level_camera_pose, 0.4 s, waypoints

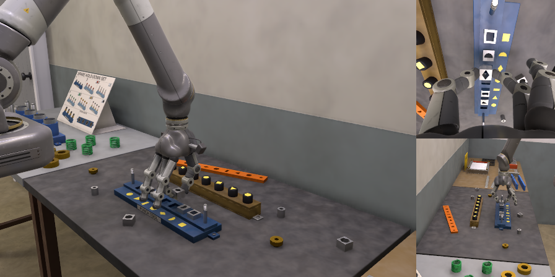R -85 447 1013, -1 100 -1, -73 -1 -68, 22, tips 0 -23 175, 30 95 176, 0 22 177, -30 95 176. Camera 1382, 0 29 96, 100 0 0
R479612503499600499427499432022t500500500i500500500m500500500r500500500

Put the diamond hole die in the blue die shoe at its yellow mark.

R476618504499600499426499433007t500512496m500482493
